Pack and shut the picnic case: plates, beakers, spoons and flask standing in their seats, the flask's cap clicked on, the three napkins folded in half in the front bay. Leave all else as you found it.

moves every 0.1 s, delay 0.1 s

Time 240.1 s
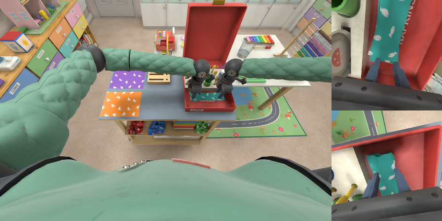C561 R588669370501600499503499400032e678561303 L545670370500600499497499400032e421594361 E500560

R517498489 L501498495
R513499490 L500498494
R509500493 L499498494
L499499494
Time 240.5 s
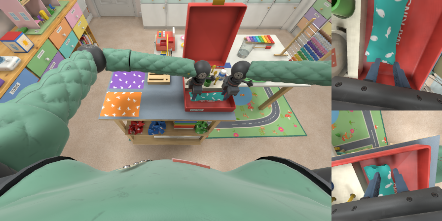C561 R594669366500600499503499400032e682559296 L546670368500600499496499400032e421594361 E500560

R500500499 L500499495
L501499495
R500500499 L500499495
L500498496
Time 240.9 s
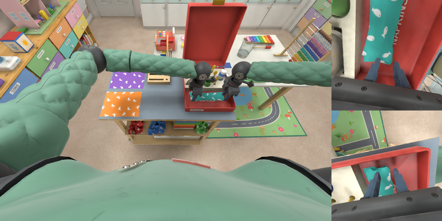C561 R595670366501600499503499400032e683559295 L546670366500600499497499400032e422595361 E500560

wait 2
L499499499
R499498499500500500494 L499499499500500500494
R498501499 L498501497
R498503499 L498504496
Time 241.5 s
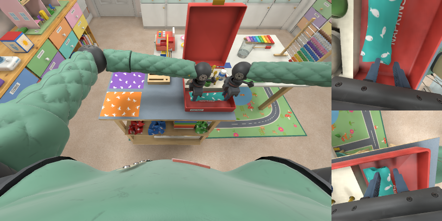C561 R595670366500600499503499400032e683559295 L546670365500600499497499400032e422595361 E500560

R498506499 L499507497
R499507499 L499508498
R499508499 L499508499
R499507499 L499507499
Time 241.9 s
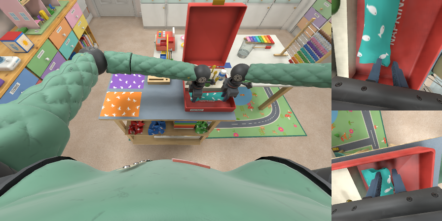C561 R595673366500600498503498400026e682561296 L546674364500600499497499400026e422596361 E500560

R499505499 L500505499
R500503499 L500504498
R500501499 L499502499
hold
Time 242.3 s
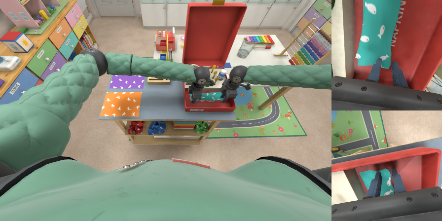C561 R594676366500600499503499400026e682562297 L546676365500600499497499400026e422598360 E500560

R499500499
R499500499500500500493 L499501499500500500493
hold
hold
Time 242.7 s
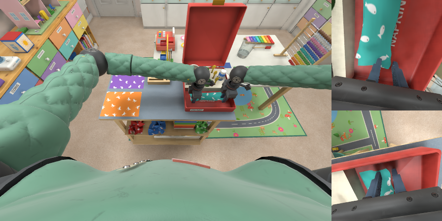C561 R594676366500600499503499400020e682562297 L546676365500600499497499400026e422598360 E500560

L499501498
R500500499500500499493 L499501498500500500493
hold
hold
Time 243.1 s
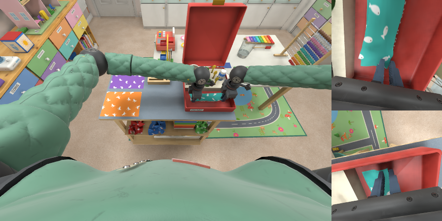C561 R595676366501600499503499400012e682562297 L546676365500600500497500400012e422598360 E500560

hold
R500500498500500500496 L499501498499500500496
hold
L499501498500500500497
R499500499499500500495
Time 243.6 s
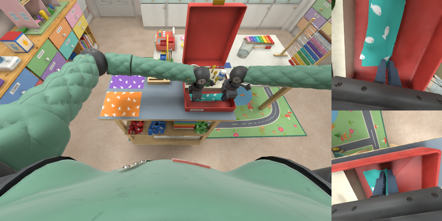C561 R595676366500600499503499400007e682562297 L546676365500600499497499400007e422598360 E500560

hold
hold
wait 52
R500497499 L498498499
R500494499 L498495500
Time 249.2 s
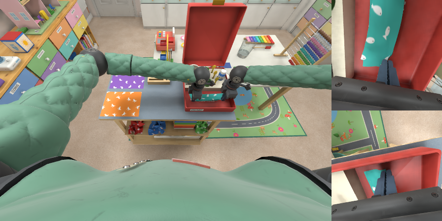C561 R595676366500600499503499400002e682562297 L546676365500600499497499400002e422598360 E500560

R499489500 L498490501
R499485501 L499485501
R499481501 L498481501
R499480500e500494501 L498480502
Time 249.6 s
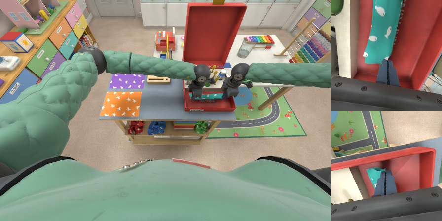C561 R595672366500600499502499400002e682561296 L546672365500600499497499400002e421596360 E500560

R500479501e500493501 L498479504
R500478502e500493501 L498479503
R500478502e500493501 L498478503
R500478501 L498478503
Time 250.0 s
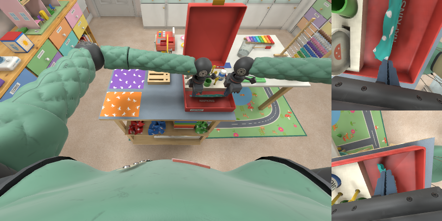C561 R595663367500600499503499400002e683558294 L545664367500600499497499400002e420592362 E500560

R500479501 L498479503e503488504
R500480501 L498481502
R499484500 L499484502
R499489500 L499488501
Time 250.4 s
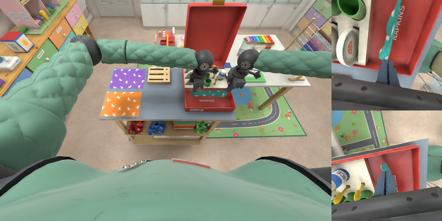C561 R595655368500600499503499400002e684555292 L545655368500600499497499400002e419586363 E500560

R500493500 L499492500
R500496500
R499498499
hold
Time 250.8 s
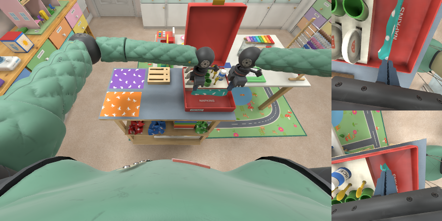C561 R595653368500600498503498400002e685554291 L545653369500600499497499400002e419584364 E500560

hold
hold
hold
hold
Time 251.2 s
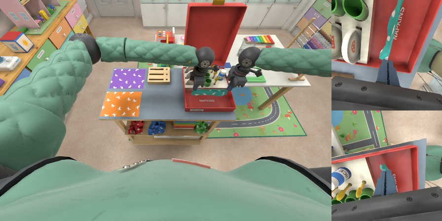C561 R595653368500600498503498400002e685554291 L545653369500600499497499400002e419584364 E500560

hold
hold
hold
hold
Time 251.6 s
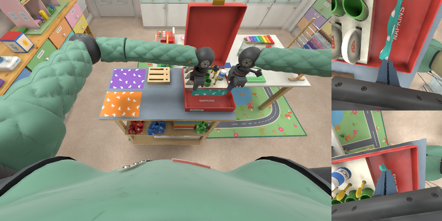C561 R595653368500600498503498400002e685554291 L545653369500600499497499400002e419585364 E500560

hold
hold
hold
hold
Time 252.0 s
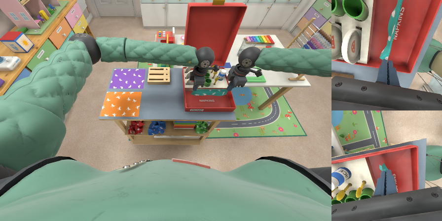C561 R595653368500600498503498400002e685554291 L545653369500600499497499400002e419585364 E500560

hold
hold
hold
hold
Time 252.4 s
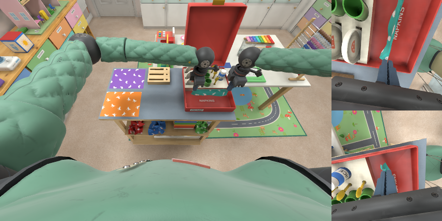C561 R595653368500600498503498400002e685554291 L545653369500600499497499400002e419585364 E500560

hold
hold
hold
hold
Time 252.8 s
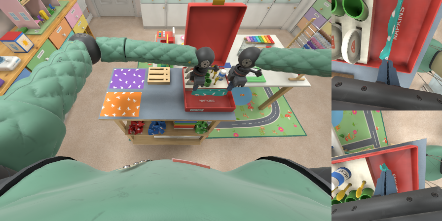C561 R595653368500600498503498400002e685554291 L545653369500600499497499400002e419585364 E500560

hold
hold
hold
hold
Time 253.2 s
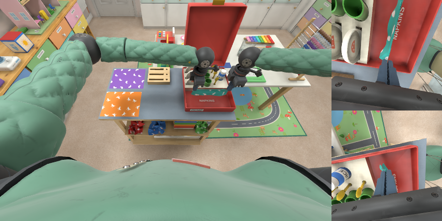C561 R595653368500600498503498400002e685554291 L545653369500600499497499400002e419585364 E500560

hold
hold
hold
hold
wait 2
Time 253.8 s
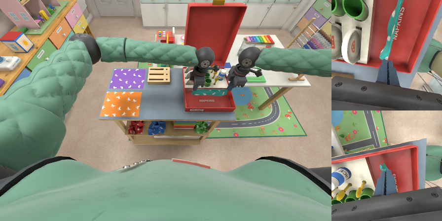C561 R595653368500600498503498400002e685554291 L545653369500600499497499400002e419585364 E500560

hold
hold
hold
hold
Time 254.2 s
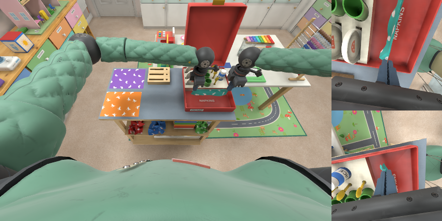C561 R595653368500600498503498400002e685554291 L545653369500600499497499400002e419585364 E500560

hold
hold
hold
hold
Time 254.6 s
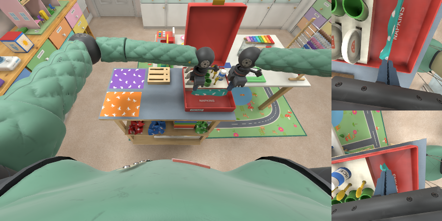C561 R595653368500600498503498400002e685554291 L545653369500600499497499400002e419585364 E500560

hold
hold
hold
hold
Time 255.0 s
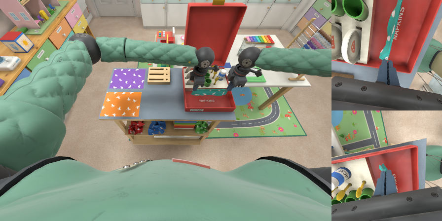C561 R595653368500600498503498400002e685554291 L545653369500600499497499400002e419585364 E500560

hold
hold
hold
hold
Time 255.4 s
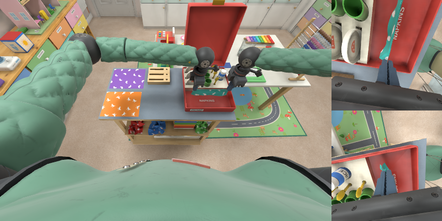C561 R595653368500600498503498400002e685554291 L545653369500600499497499400002e419585364 E500560

hold
hold
hold
hold
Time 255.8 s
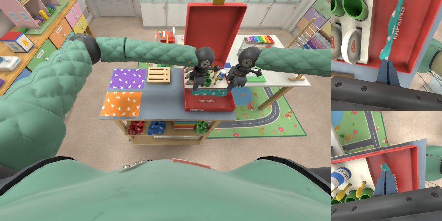C561 R595653368500600498503498400002e685554291 L545653369500600499497499400002e419585364 E500560

hold
hold
hold
hold
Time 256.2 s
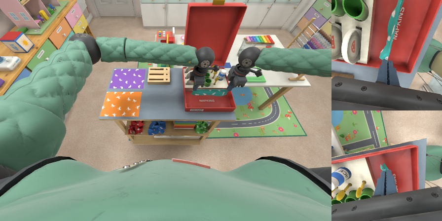C561 R595653368500600498503498400002e685554291 L545653369500600499497499400002e419585364 E500560

hold
hold
hold
hold
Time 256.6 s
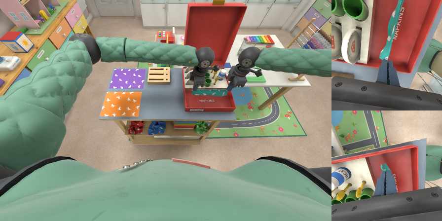C561 R595653368500600498503498400002e685554291 L545653369500600499497499400002e419585364 E500560

hold
hold
hold
hold
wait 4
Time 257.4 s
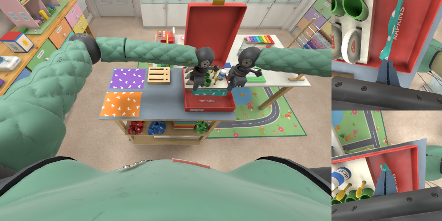C561 R595653368500600498503498400002e685554291 L545653369500600499497499400002e419585364 E500560

hold
hold
hold
hold
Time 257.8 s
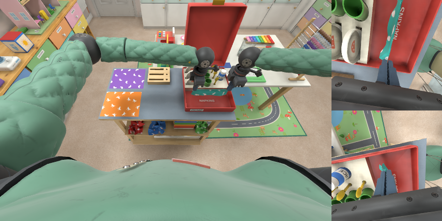C561 R595653368500600498503498400002e685554291 L545653369500600499497499400002e419585364 E500560

hold
hold
hold
hold
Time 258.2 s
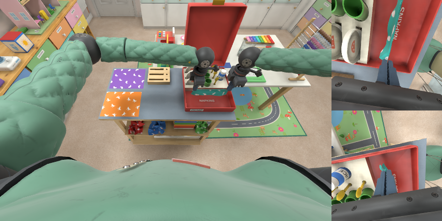C561 R595653368500600498503498400002e685554291 L545653369500600499497499400002e419585364 E500560

hold
hold
hold
hold
